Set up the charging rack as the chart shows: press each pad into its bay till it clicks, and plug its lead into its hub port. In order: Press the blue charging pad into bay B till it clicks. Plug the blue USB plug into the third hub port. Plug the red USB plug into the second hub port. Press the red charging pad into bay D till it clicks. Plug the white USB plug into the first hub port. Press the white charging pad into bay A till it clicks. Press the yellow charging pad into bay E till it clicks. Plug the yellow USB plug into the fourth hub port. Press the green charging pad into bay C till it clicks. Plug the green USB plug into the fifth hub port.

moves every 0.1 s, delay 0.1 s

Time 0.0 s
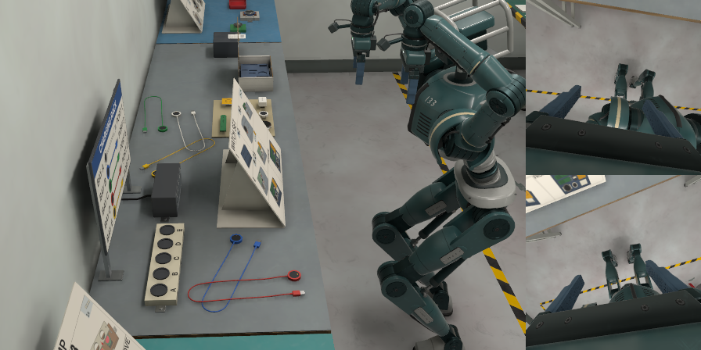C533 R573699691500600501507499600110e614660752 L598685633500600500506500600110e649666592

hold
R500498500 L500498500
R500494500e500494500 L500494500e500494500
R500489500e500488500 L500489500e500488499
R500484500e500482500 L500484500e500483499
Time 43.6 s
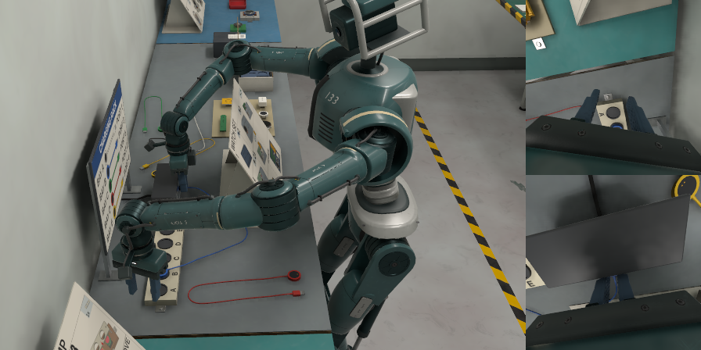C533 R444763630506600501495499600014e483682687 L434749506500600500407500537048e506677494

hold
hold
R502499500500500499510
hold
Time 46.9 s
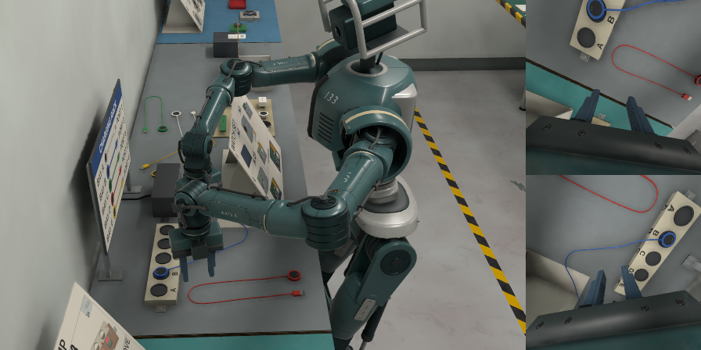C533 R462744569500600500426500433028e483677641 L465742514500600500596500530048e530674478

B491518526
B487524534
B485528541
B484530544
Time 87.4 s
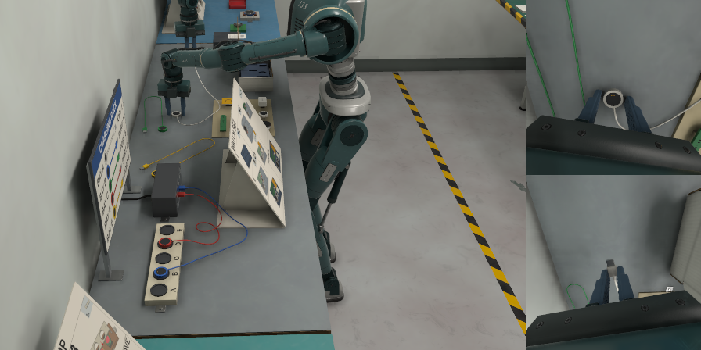C533 R432741829500600500597500522014e487661874 L422771761500600500600500490037e478694715

hold
hold
R499497501 L500497500
R495486503 L500482500e498486495
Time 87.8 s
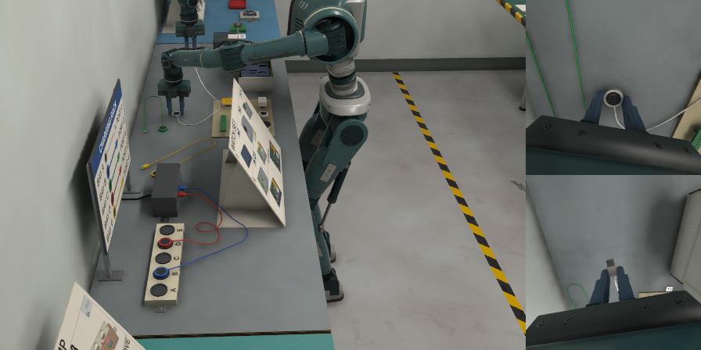C533 R432741829500600500597500522014e487661874 L422771761500600500600500490032e478694715

R491473505 L500465499e497476490
R489465506 L500455497e499474486
R488463507 L500452493e500473485
R488464507 L499448487
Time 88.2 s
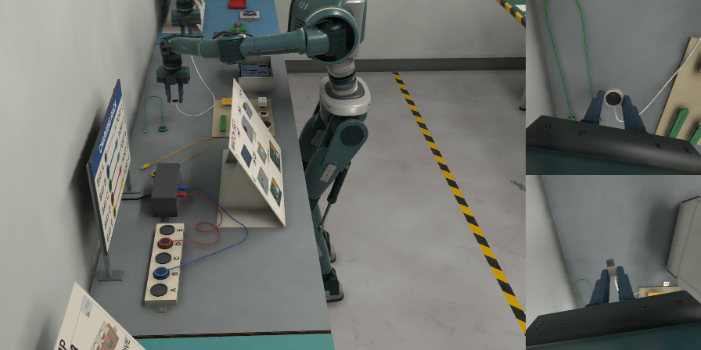C533 R427729831500600500597500522014e488658874 L422755760499600500600501490032e477686711

R488464506500499500500 L499444481
R489463500500498500500 L500444474500499500500
R492466491501497500500 L501448468500497500500e508472474
R496472477501495500500e495487481 L503454461500493499500e511474471
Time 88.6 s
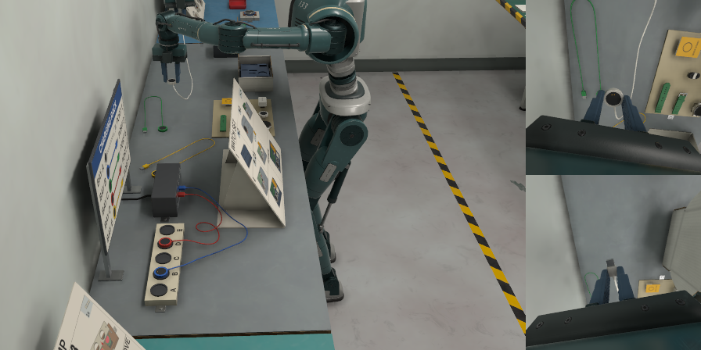C533 R422712832500600500597500524014e488653871 L422731751499600500600501492032e478673702

R500480466500493500500e494488478 L505461455500490499500e514480467
R503485460500492500500e493491477 L507467449500487500500e517484463
R504489458500491500500e493494476 L509471446500485500500e519487463
R505491457500491500500e493495475 L509472444500483500500e520489465
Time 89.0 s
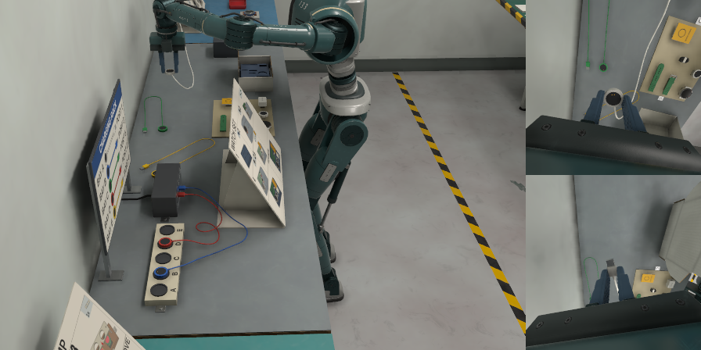C533 R423704817500600501594499535014e485648861 L424714730499600500600501509032e484664687

R505493457500491500500e493496474 L508475445500483499500e521491470
R505494455499489500500e493498471 L508479443500481499500e521493472
R505496454499487500500e493499469 L508484441500478499500e522496473
R506499450500485500500 L508490440500474500500e522499474
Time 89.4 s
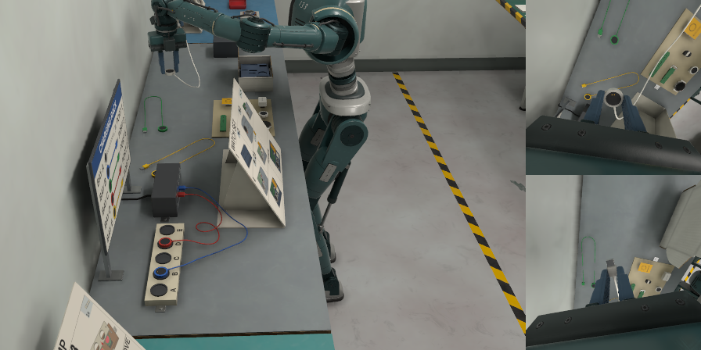C533 R425701797501600500587500549014e481647849 L428704705500600501593500537032e494660673

R507501448500484501500 L507497442499472500500e520501478
R507502447500483501500 L506500450499475499500
R506503449500483500500 L505501462500481499500
R505503457500485500500 L502501480500490500500
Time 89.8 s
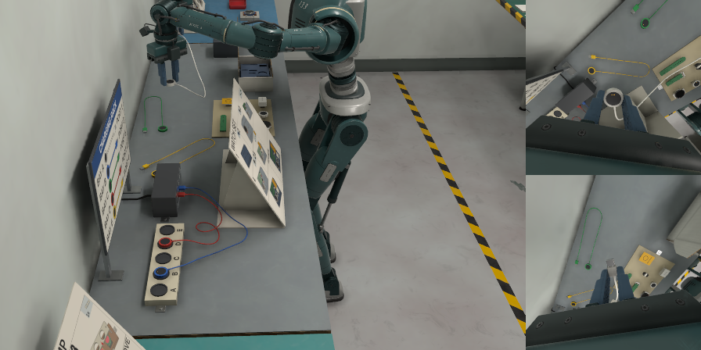C533 R428701774500600501572499569014e479648832 L431702681500600501572500569032e502660663

R504502467500488500500
R503501483499494500500
R501500495
L500500501500500500500
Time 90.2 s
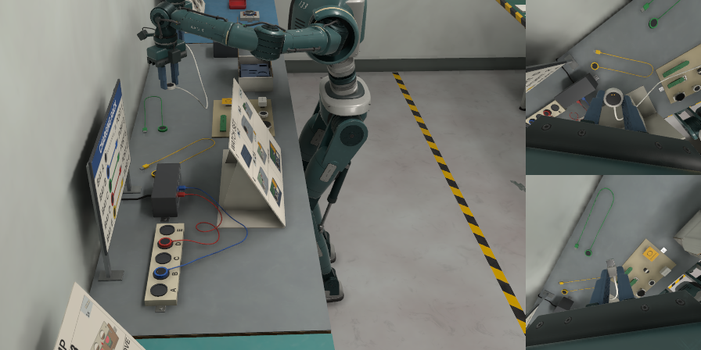C533 R429702762500600500561500579014e478651819 L431702678500600501568500573032e504661661

R500500500
hold
hold
B500501500
B500504500
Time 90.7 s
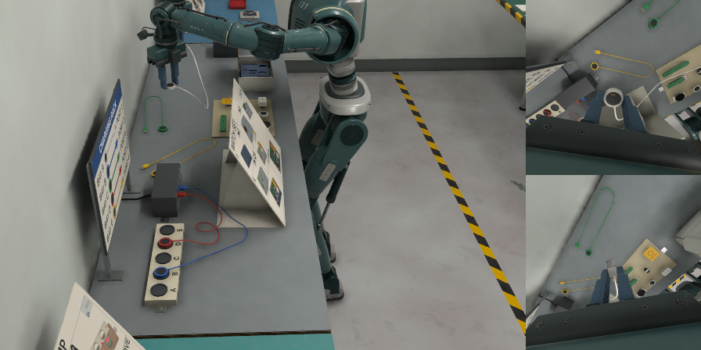C533 R429702762500600500562500579014e478651820 L431702678500600501568500573032e504661661

B500506500
L500500499 B500509500
B500511500
B500513500
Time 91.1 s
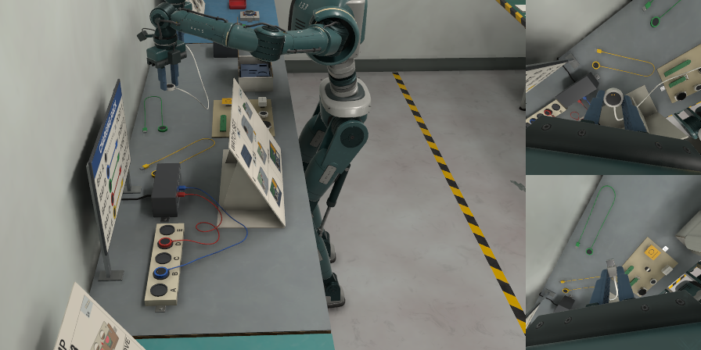C533 R429702760500600500562500579014e478651817 L431702676500600501568500573032e504661659

B500515500
B500517500
B500520500
B500522500
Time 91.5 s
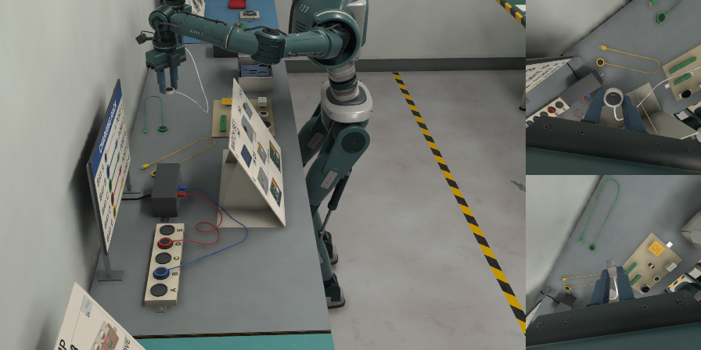C533 R430702753500600500562500579014e479651811 L432702669500600501568500573032e504661652

B499523500
B499525500
B500527501
B500529501
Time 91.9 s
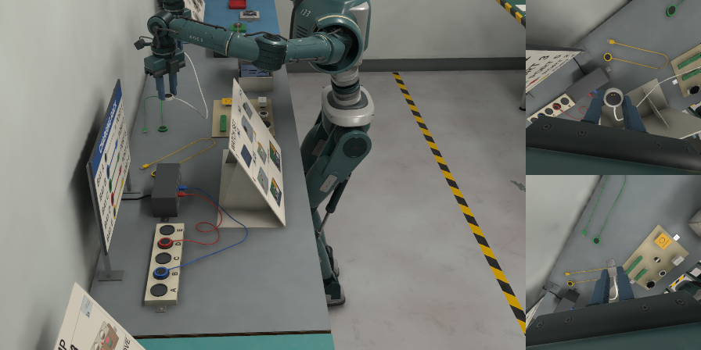C533 R430702743500600500562500579014e479651800 L432702659500600501568500573032e505661642

B500530500
B500531500
B500533500
B500534500
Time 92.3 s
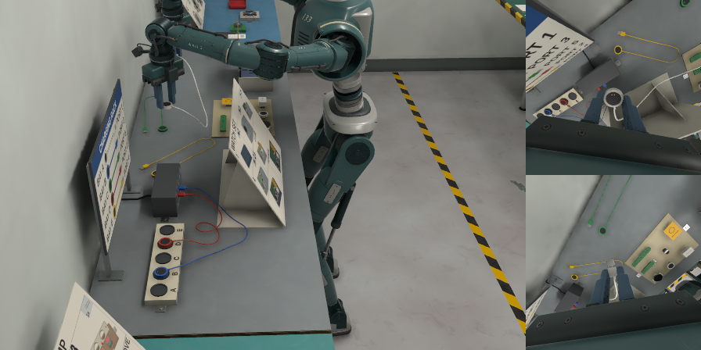C533 R431702729500600500561500579014e480651787 L433702645500600501568500573032e505661628

B500535500
B499537500
B499537500
B500538500
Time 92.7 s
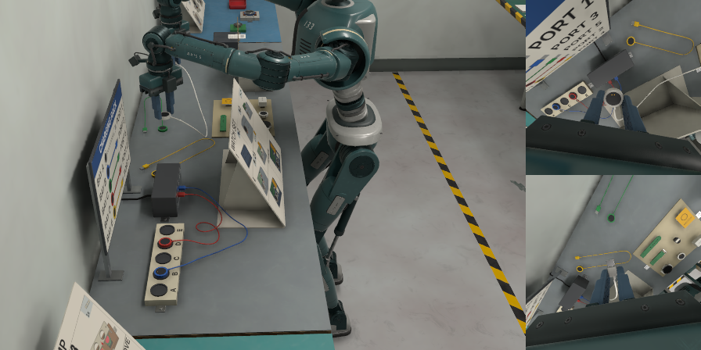C533 R431702714500600500561500579014e480651771 L433702629500600501568500573032e506661613

B500539501
B500539500
B500539500
B500540500
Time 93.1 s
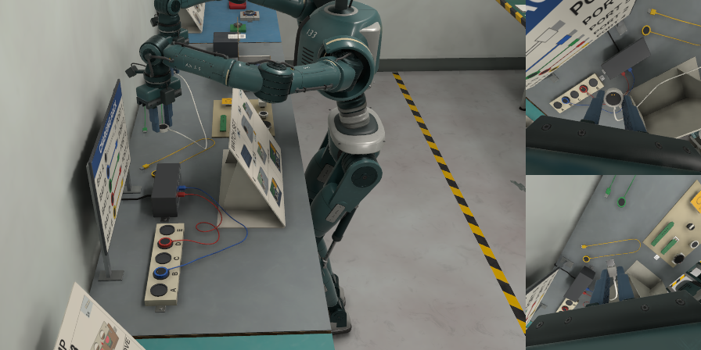C533 R432702696500600500561500579014e481651754 L434702612500600501568500573032e507661596

B499540500
B499539500
B500539501
B500539501
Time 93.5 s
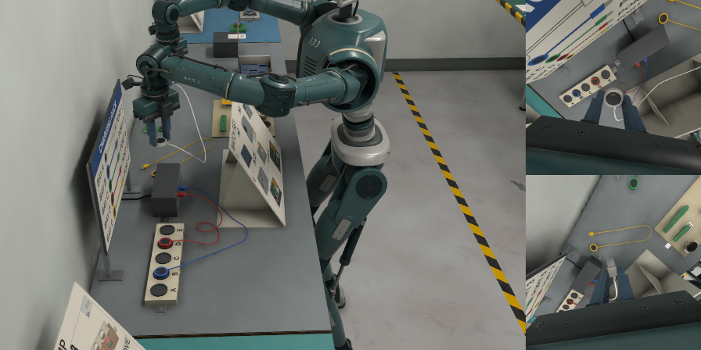C533 R433702679500600500561500579014e482651736 L435702594500600501568500573032e508661578

B500538500
B500537500
B500536500
B499536500
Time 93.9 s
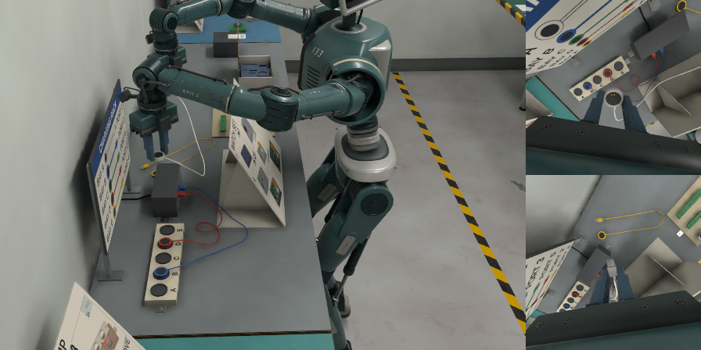C533 R434702661500600500561500579014e483651719 L436702577500600501568500573032e509661561

B499535500
B500534500
B500532500
B500531500
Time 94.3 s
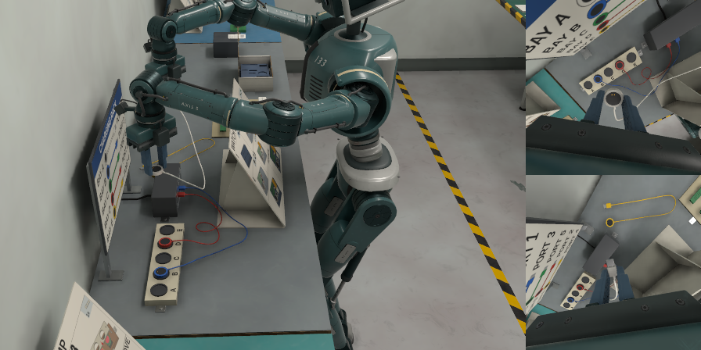C533 R435702646500600500561500579014e483651703 L437702561500600501568500573032e509661545

B500529501
B500528501
B500526500
B500524500
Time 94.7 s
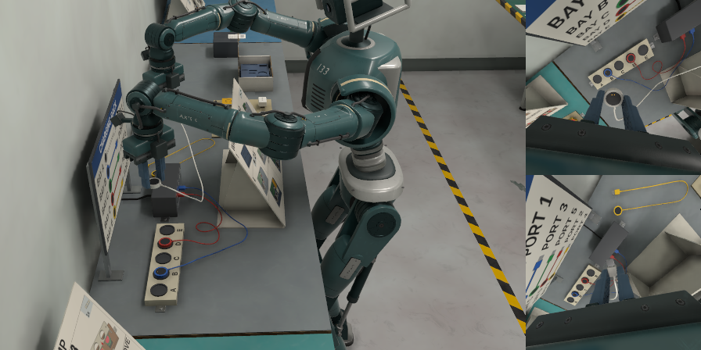C533 R435702632500600500561500579014e484651690 L438702548500600501568500573032e510661532

B500522500
B500521500
B500519500
B499516500
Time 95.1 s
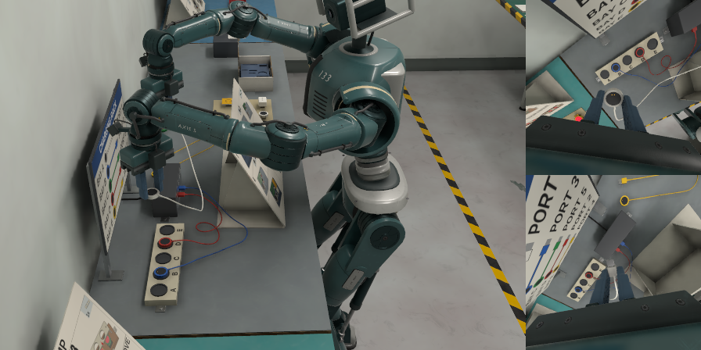C533 R436702622500600500561500579014e484651680 L438702538500600501568500573032e510661522

B499513500
B500511500
B500510500
B500508500
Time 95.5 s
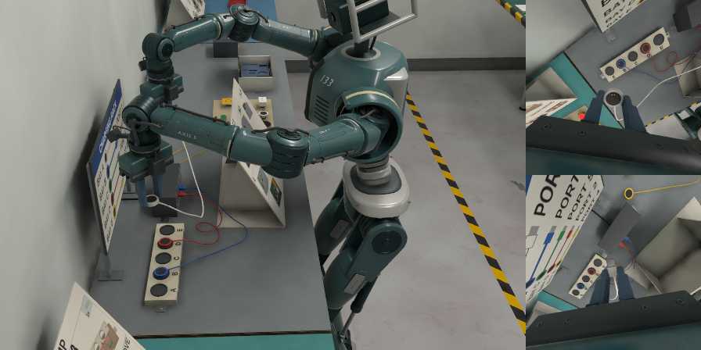C533 R436702616500600500561500579014e485651674 L439702532500600501568500573032e511661515

B500505500
hold
hold
hold
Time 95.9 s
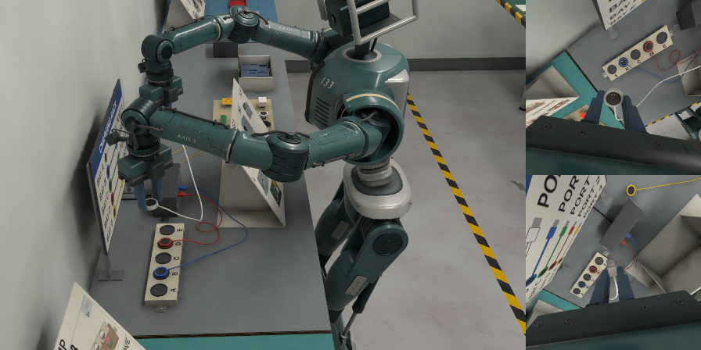C533 R436702614500600500561500579014e485651671 L439702529500600501568500573032e511661513

hold
hold
R505518500500488500500 L500517500500493500500
R510538501500476501500 L499535499499485500500
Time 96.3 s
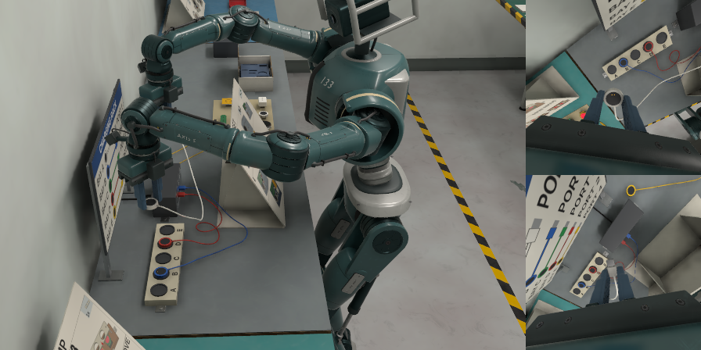C533 R436703614500600500559500581014e485651671 L439703530500600501567500574032e511661513

R513551501500470501500 L498547498500480500500
R515556500500468500500e492522513 L499552499500478500500
R516557500500473500500e493523509 L499554499500478500500
R516556501500480500500e494523506 L499554499500477500500
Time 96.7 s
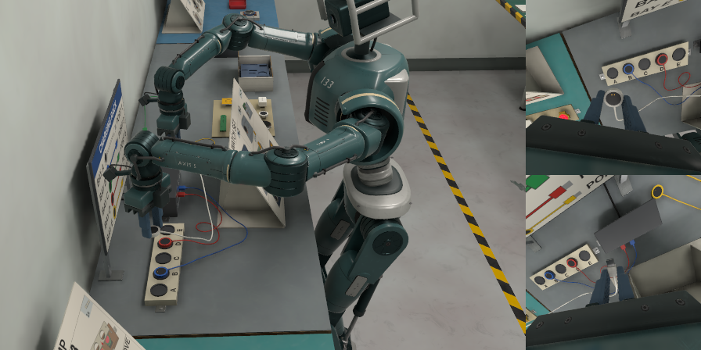C533 R443726614500600500517500599014e481659678 L438724529500600500541500591032e511668511

R516555501500487500500e496522505 L499553499500477500500
R515553500500491500500 L499553499500478500500
R509545500500495500500 L499547499500483501500e495516504
R504538500500497500500 L499541499500488501500e496513504
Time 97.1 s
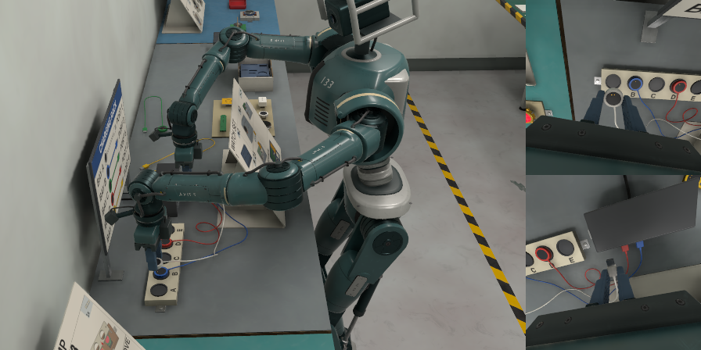C533 R449750614500600500498500600014e479670680 L438748529501600500509500600032e510677512

R500532500 L499533499501493500500
R499527500 L500527500
R499516500 L500515500
R500505500
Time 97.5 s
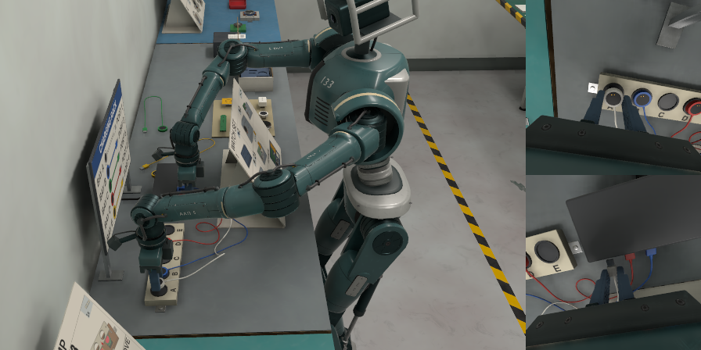C533 R450763614500600500496500600014e479678678 L438762528501600500500500600032e508683514

hold
hold
L500500500
hold
hold
